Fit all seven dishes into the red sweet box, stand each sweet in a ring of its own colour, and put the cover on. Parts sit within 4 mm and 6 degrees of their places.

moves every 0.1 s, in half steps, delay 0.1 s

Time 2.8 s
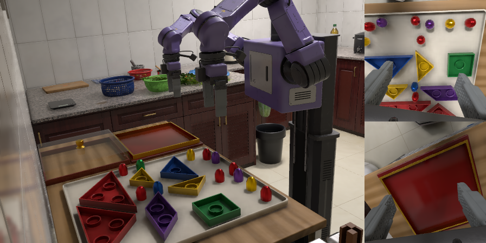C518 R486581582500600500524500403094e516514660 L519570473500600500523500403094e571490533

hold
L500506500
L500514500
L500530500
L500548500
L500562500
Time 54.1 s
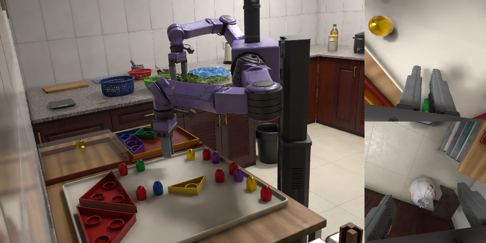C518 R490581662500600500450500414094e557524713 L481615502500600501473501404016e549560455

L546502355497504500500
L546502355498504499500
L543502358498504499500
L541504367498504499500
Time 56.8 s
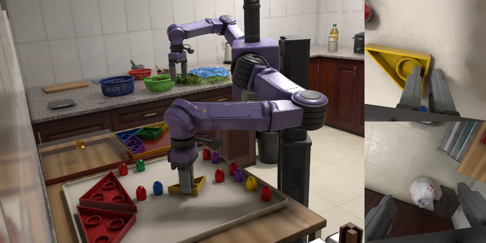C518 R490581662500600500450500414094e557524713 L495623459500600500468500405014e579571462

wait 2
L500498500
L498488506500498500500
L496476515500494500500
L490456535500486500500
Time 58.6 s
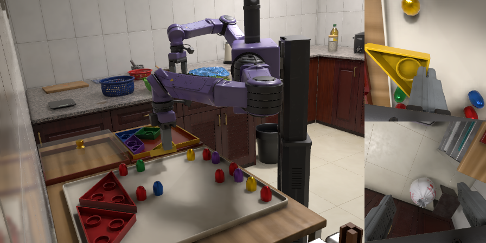C518 R490581662500600500450500414094e557524713 L479608506500600499536499407002e548557455

L464498617502448501500
L464498617502448501500
L464498617502450501500
L462500615502450501500
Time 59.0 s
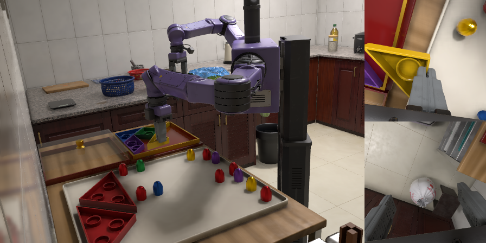C518 R490581662500600500450500414094e557524713 L473608524500600499560499420002e529555459

L462500615502450501500
L462500615502450501500
L462498615502450501500
L463504611502452501500
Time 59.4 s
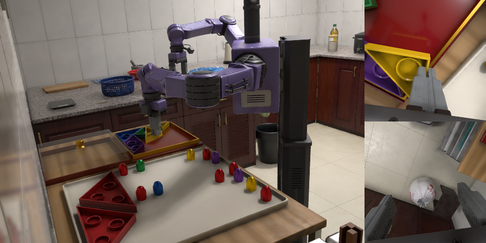C518 R490581662500600500450500414094e557524713 L467608542500600500580500440002e511553468

L465510605502454501500e422492579
L471520589502462501500e436494574
L475526570502470501500e452480564
L484526543500480503500e471474543
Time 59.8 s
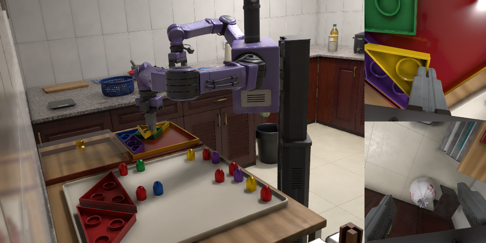C518 R490581662500600500450500414094e557524713 L462610559501600500592499460002e497550481

L489522524500486503500e485478526
hold
L498508503
hold
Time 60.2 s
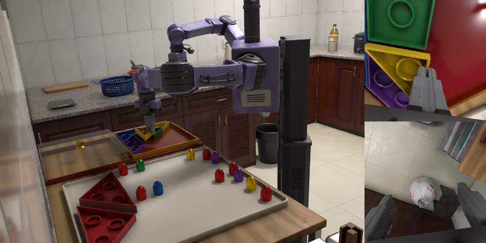C518 R490582662500600500450500414094e557524713 L460614563500600500595500467002e493547487

hold
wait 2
L498500499
L497504498501500498500
L497510498
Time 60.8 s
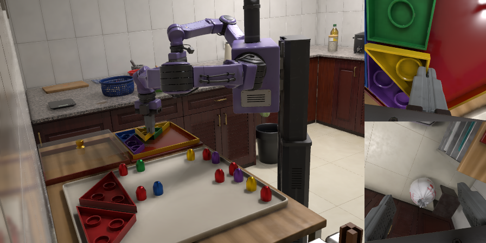C518 R490581662500600500450500414094e557524713 L460614563499600500595501467002e493547487

L497512498
L498512499
L500512500
L500512500
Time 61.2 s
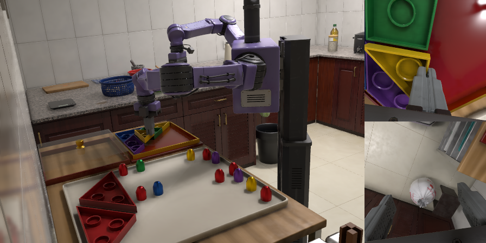C518 R490581662500600500450500414094e557524713 L460616563500600501595500468002e493548487

L500512500
L500512500
L499512502
L498514503
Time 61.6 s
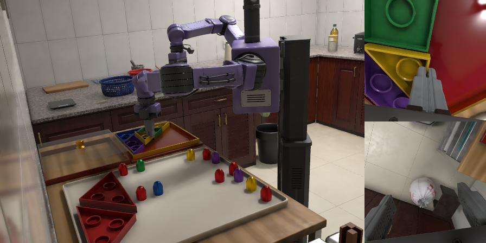C518 R490581662500600500450500414094e557524713 L460618563500600501595500468002e493548487

L496514505
L496514505
L495512503
L496510502
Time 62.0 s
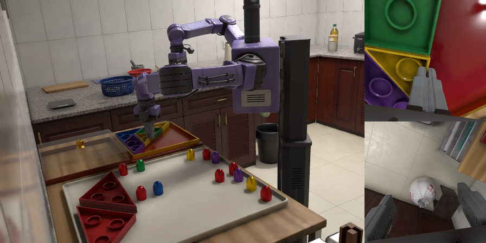C518 R490582662500600500450500414094e557524713 L459620564500600501595500467002e492549488

hold
hold
hold
L500500500500500500512
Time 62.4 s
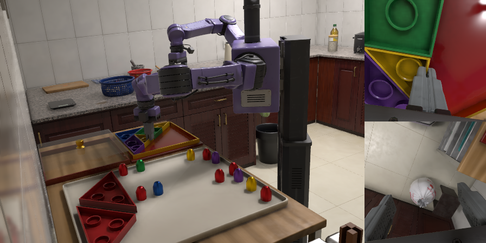C518 R490581662500600500450500414094e557524713 L459621564500600501595500468002e492550488

hold
hold
hold
L500494500
L500484500
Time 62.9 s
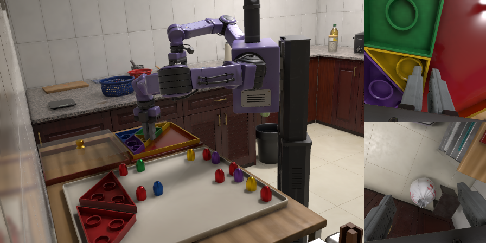C518 R490581662500600500450500414094e557524713 L459621564500600501595500468014e492550488

L499468492
L496452476500502500500e514486483
L491442450500506500500e529488460
L485442419500510500500e544494441
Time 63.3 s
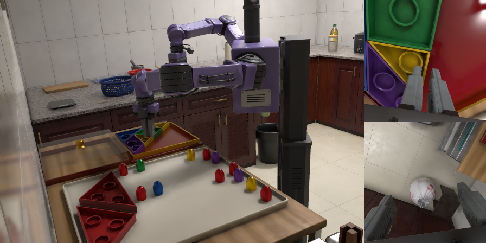C518 R490582662500600500450500414094e557524713 L458616562500600501594500467014e493548487

L479456391500512500500e556498432
L476474372498514499500e565508427
L474488362498516499531e567518431
L474494359498516499500
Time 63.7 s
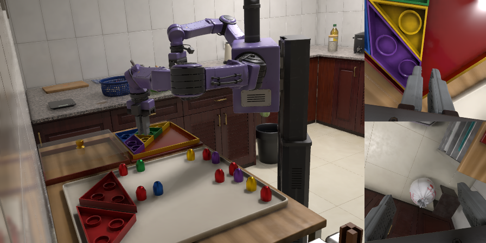C518 R490582662500600500450500414094e557524713 L455609545500600501592500461014e501547477

L473498356498516499500
L473500356499516502500
L473500356499516502500
L473500356499516502500
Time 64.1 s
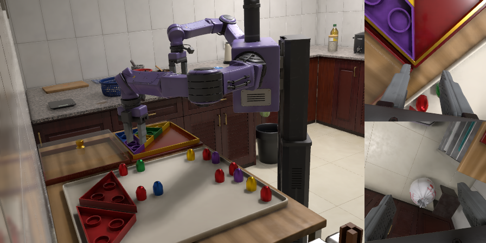C518 R490582662500600500450500414094e557523713 L451609522500600501588500453045e512550467

L473500356498516499500
L473500356498516499500
L473500356498516499500
L473500356499516502500
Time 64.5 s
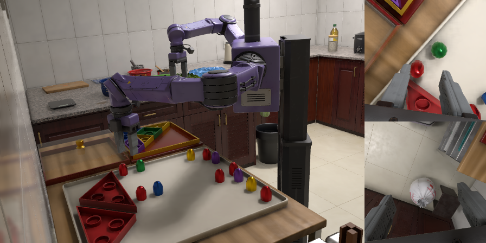C518 R490581662500600500450500414094e557523713 L447609499500600500583500445045e521552462

L473500356499516502500e520512488
L472500358499516502500
L473500356500516500500
L472498358500516500500
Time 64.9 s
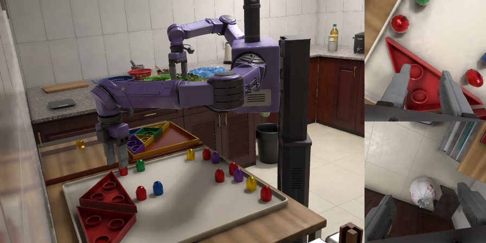C518 R490581662500600500450500414094e557524713 L443609476500600501578500438045e525553460

L473498356497516500500
L474500359497516500500
L474508362497516500500
L475520368499516502500
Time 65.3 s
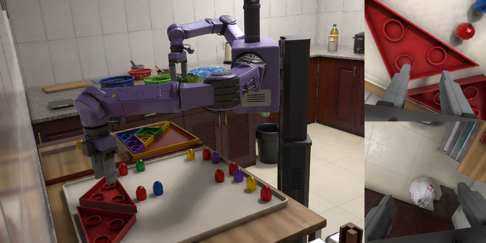C518 R490581662500600500450500414094e557524713 L439609453501600501572500431045e523553461

L476530382499514502500
L480540403498510503500
L485540429496508502500
L489536456
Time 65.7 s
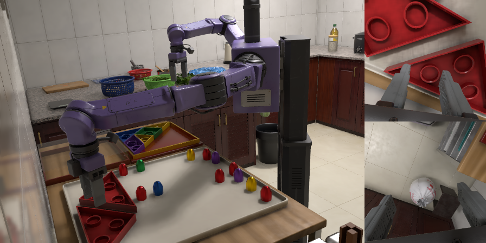C518 R490581662500600500450500414094e557524713 L436614435500600501567500426045e514553466

L493526477
hold
hold
hold
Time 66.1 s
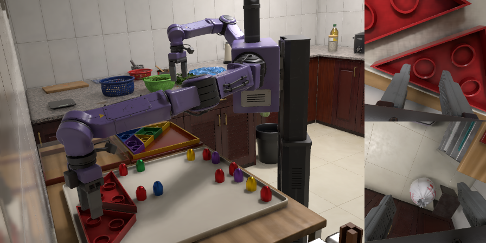C518 R490581662500600500450500414094e557524713 L435618431500600500566500425045e509555469

hold
L499506502502500501500
L499512502
L499522502
L499528502
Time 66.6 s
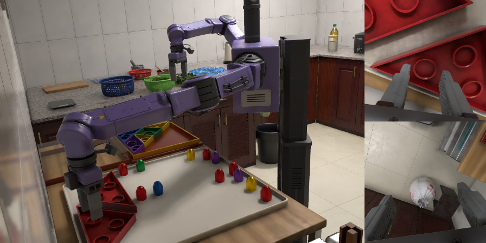C518 R490581662500600500450500414094e557524713 L435619431500600500566500425045e509556469

L500530500e493520505
L500528500
L500520500
L500514500
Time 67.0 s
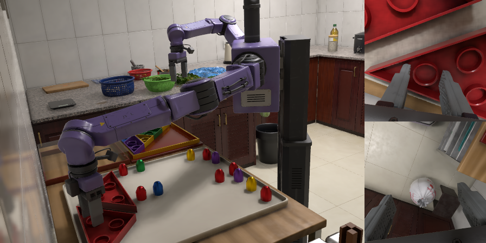C518 R490581662500600500450500414094e557524713 L435624431500600500566500425045e508558470

hold
hold
hold
L500500500501500498484
hold
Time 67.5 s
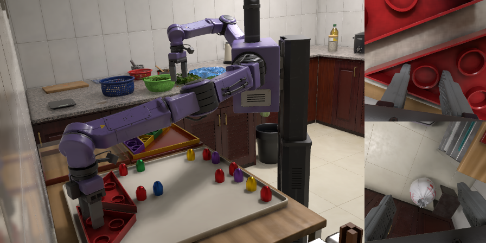C518 R490581662500600500450500414094e557524713 L435625431500600500566500425045e508559470

hold
L500500500500500500500
L502498501
L503488505500502500492
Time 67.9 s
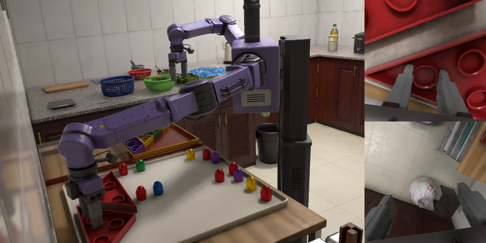C518 R490581662500600500450500414094e557524713 L435625431500600500566500425037e507559471

L506472512500508500500
L512450527500518500500
L519430543500528500500
L526420561500538500500
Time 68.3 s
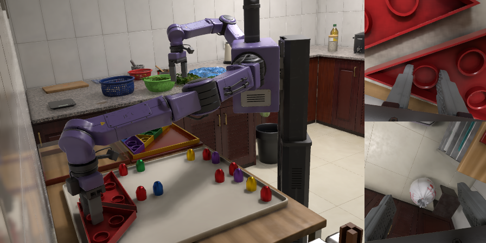C518 R490581662500600500450500414094e557524713 L435622432500600500563500422037e511557468

L531420573500546500500
L534438580500552500500
L535458581500554500500
L534478583501554498500
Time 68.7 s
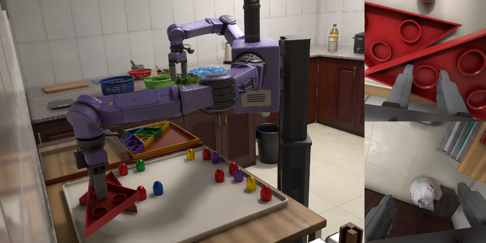C518 R490581662500600500450500414094e557524713 L439610443499600500544500410037e521554462

L534488583501552498500
L534496583501552498500
L534498583500554500500
L534498583500554500500
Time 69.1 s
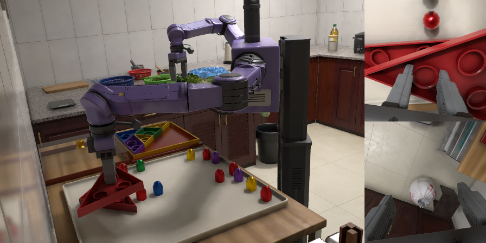C518 R490581662500600500450500414094e557524713 L444607456499600500516500401037e529554459

L535498584500554500500
L534498583501552498500
L534498583501554498500
L534498583501554498500
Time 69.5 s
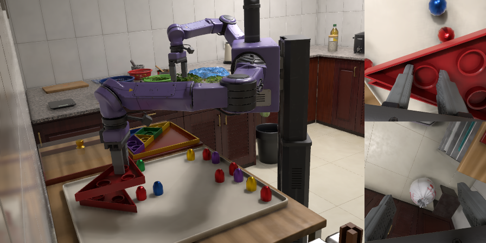C518 R490581662500600500450500414094e557524713 L450607469499600500486500401037e533555458

L534500583500554500500
L534500583500552500500
L534500583500552500500
L535498581500552500500
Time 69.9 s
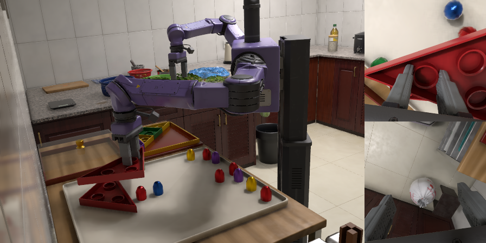C518 R490581662500600500450500414094e557524713 L455607482500600501458500409037e535555457

L535498581500552500500
L535498581500552500500
L534498583500552500500
L532498582500552500500
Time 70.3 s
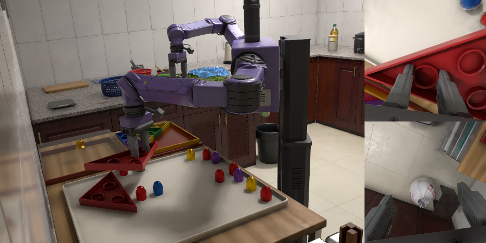C518 R490581662500600500450500414094e557524713 L460607495500600500434500425037e535555457

L532498582500554500500
L532498582500554500500
L534498583500552500500
L534498583500552500500
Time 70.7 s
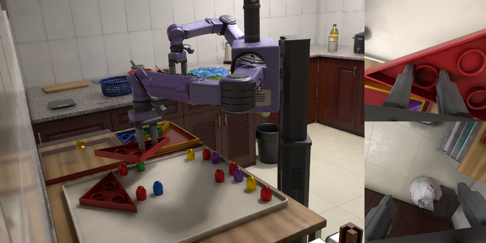C518 R490581662500600500450500414094e557524713 L465607509500600500415500448037e532555458

L535498581500552500500
Re500502500 L535498581500552500500e463498514
L535498581500552500500
L535500581502552501500
